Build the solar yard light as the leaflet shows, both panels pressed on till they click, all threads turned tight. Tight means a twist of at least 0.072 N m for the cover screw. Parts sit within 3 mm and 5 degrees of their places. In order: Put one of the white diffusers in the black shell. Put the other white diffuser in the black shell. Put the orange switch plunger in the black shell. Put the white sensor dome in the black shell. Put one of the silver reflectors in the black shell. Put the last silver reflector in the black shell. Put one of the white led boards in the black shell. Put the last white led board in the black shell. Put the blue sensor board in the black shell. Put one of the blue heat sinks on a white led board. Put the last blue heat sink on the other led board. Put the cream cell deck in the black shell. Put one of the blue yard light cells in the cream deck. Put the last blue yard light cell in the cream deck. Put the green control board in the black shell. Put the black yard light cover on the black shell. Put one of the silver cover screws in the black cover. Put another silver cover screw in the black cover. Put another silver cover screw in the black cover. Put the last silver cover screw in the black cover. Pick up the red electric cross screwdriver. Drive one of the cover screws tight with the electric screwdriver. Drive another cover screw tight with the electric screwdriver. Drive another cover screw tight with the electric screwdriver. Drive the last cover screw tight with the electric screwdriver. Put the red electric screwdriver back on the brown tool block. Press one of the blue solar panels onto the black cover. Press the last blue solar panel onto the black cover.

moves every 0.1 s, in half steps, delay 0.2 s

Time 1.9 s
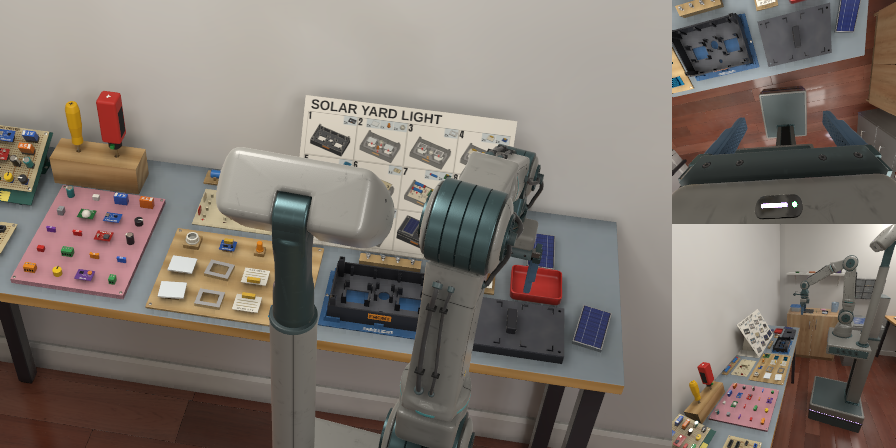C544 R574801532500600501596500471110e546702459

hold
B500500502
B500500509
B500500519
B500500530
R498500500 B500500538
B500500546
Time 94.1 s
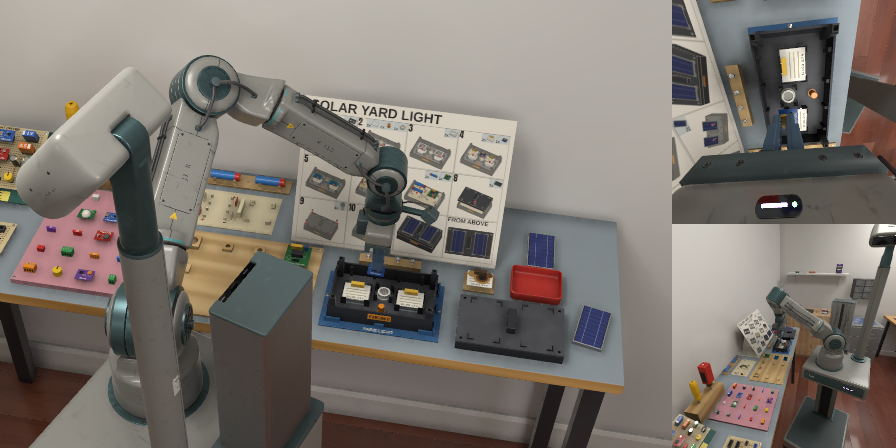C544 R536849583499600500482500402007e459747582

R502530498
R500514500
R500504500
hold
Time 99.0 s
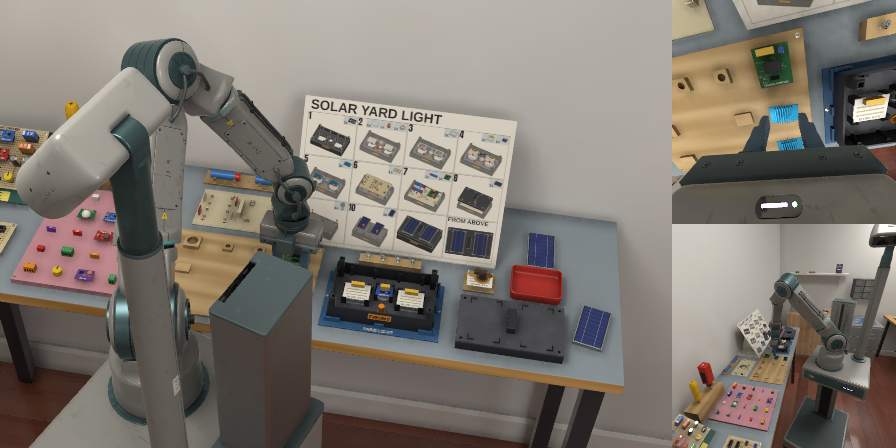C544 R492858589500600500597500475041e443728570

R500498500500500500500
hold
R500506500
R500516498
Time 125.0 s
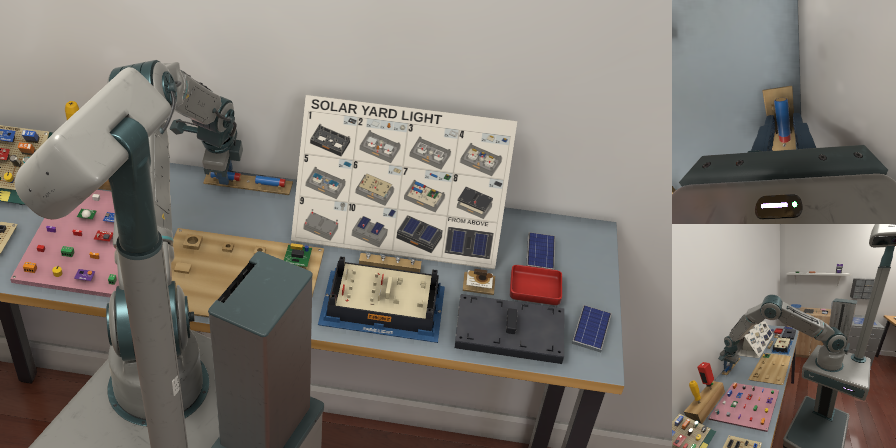C544 R453864668505595529517470594017e430750587

hold
R500498500500500500493
R500484496500500500504
R500464488
R499434478
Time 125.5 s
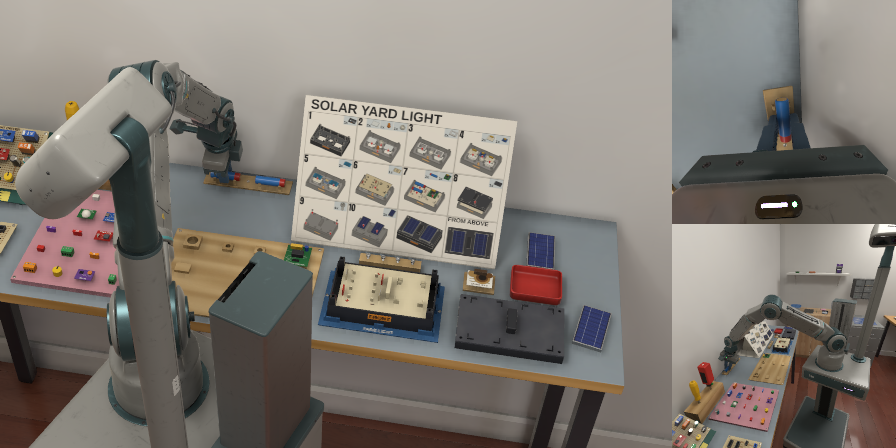C544 R453862668505595529517470594017e430750586

R499414468500502500500
R512418454498514504500
R528438441498530508500
R544464436496546514500
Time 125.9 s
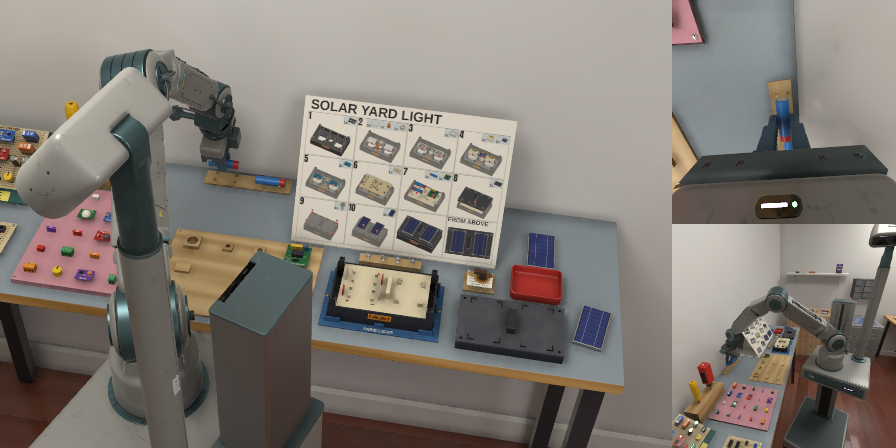C544 R454848661505595529521470593017e429737578

R550484436497556518500
R554498436497562518500
R556500436497564516500
R554500434495564516500
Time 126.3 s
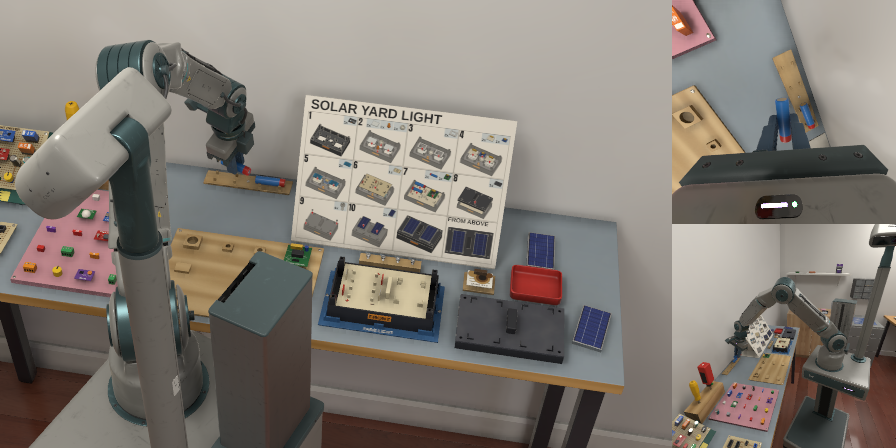C544 R464843648505597526557476578017e431730572

R554498434497562516500
R554500434496562514500e508490490
R554500434495562514500e506492494
R552500436495564514500e508494494
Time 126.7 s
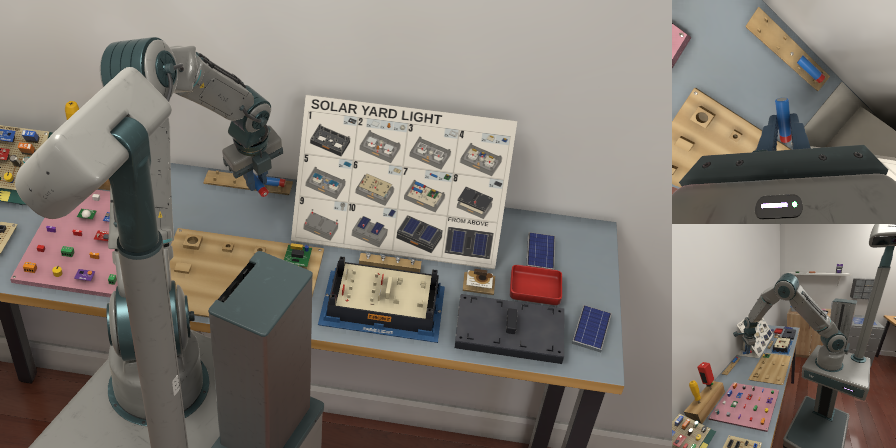C544 R477843633504598521591488540017e434727568

R556498436496564512500e512494494
R556498434496564512500e512496496
R554498436494564512500
R554500436494564510500
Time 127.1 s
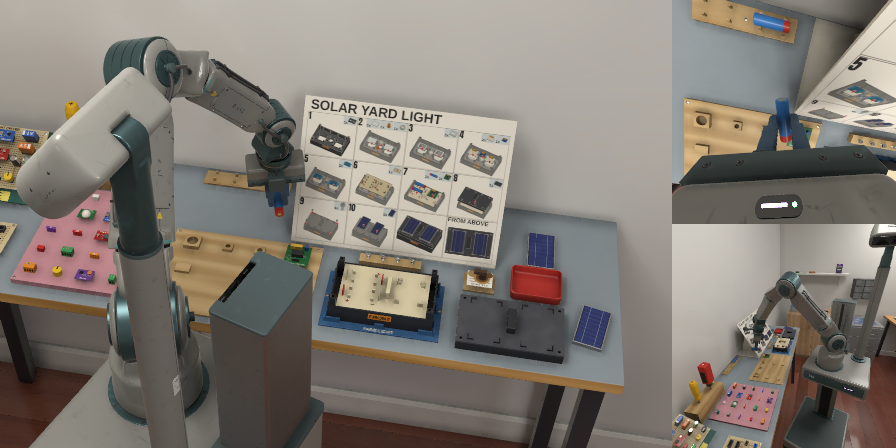C544 R487843621503599517600497500017e436725567

R554500436494562510500
R554500434494562508500
R554500434494564508500
R554500436494564508500
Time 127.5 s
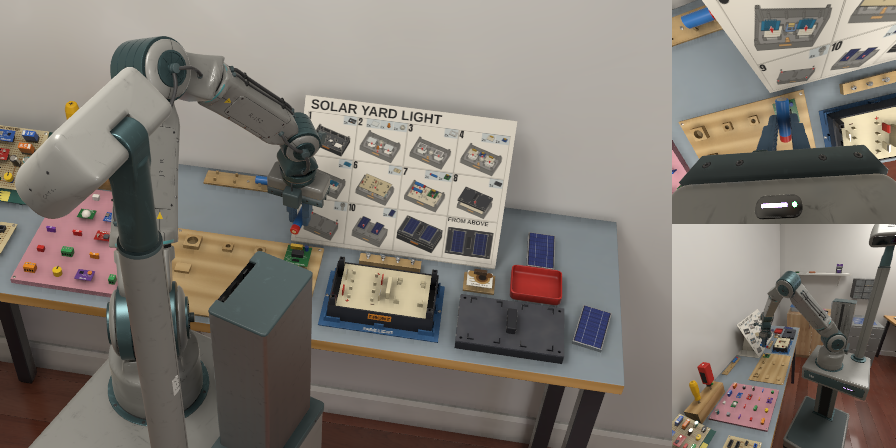C544 R499843605502599511587504450017e439726568

R554498436494564508500
R556500434494564506500e517516515
R554500434494564504500
R554500436494564504500
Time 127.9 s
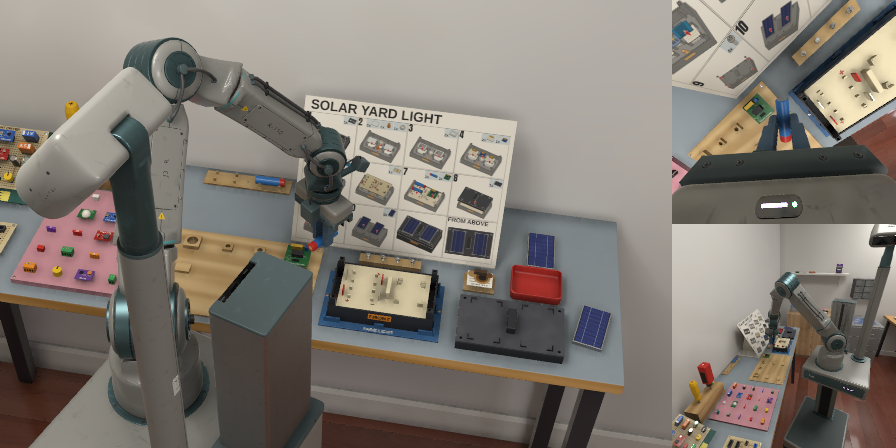C544 R509842594501600507559505420017e443728570

R554500438494564504500
R552506440494562502500
R546516444494558502500
R533528461496550502500
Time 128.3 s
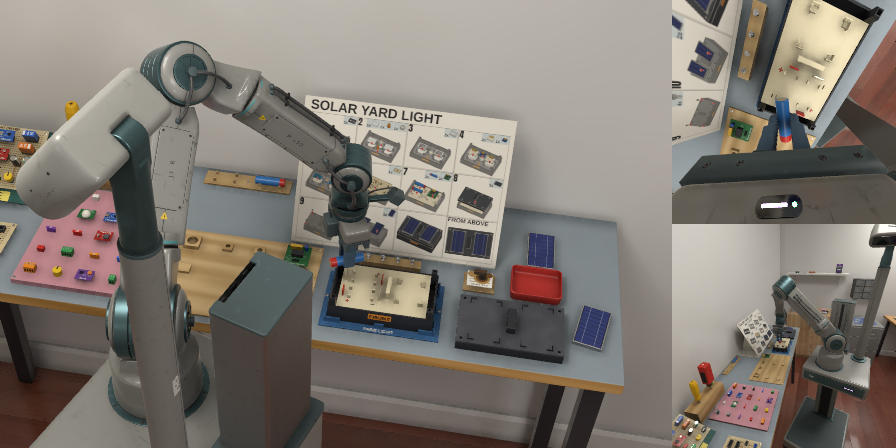C544 R521843580501600503517503401017e449732573

R519536477496540500500
R506532490496528500500e509532526
R500522496498518500500e503524520
R500510500500510500500
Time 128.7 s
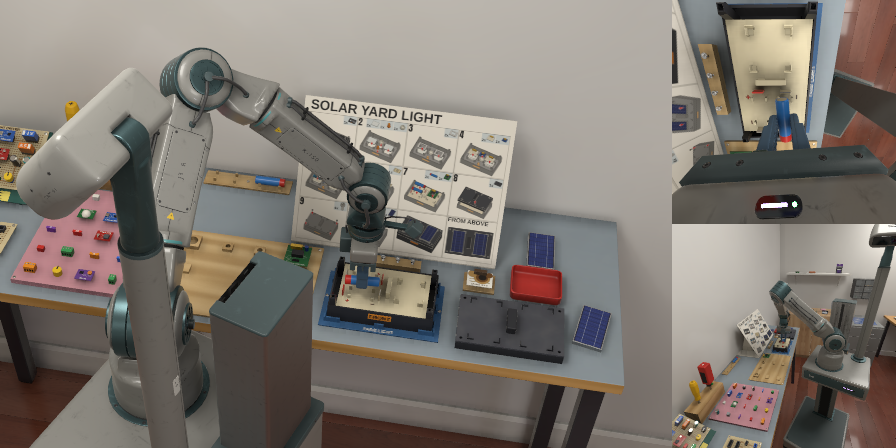C544 R525849575500600500487500401017e454739578

R500504500
hold
hold
R500502500
R500504498
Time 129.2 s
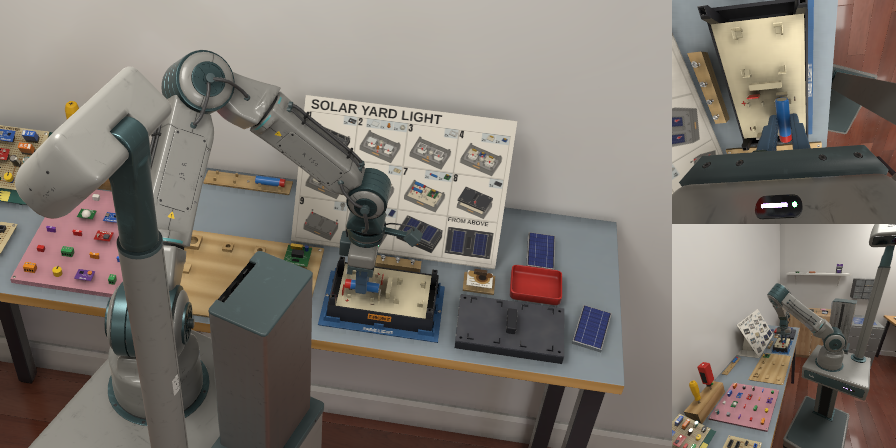C544 R525851574500600500482500402017e454740580

R500508498
R500510498
R500510500
R500510500
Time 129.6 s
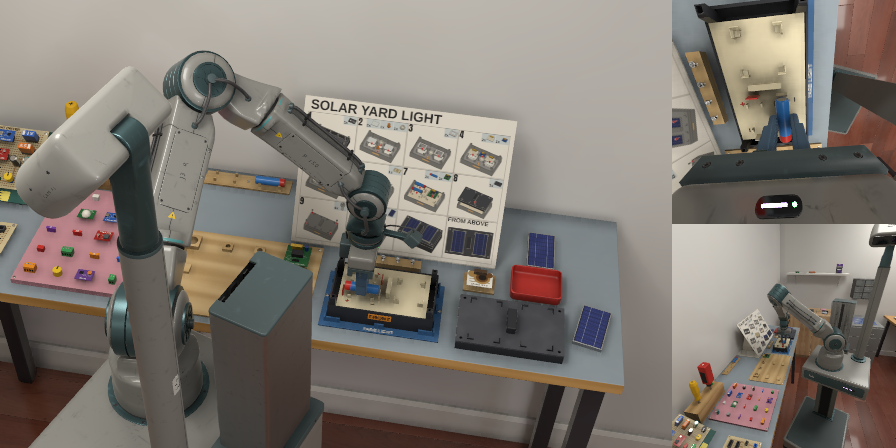C544 R525853574500600500482500402017e455741580

R500512500
R500512500
R500510500
hold
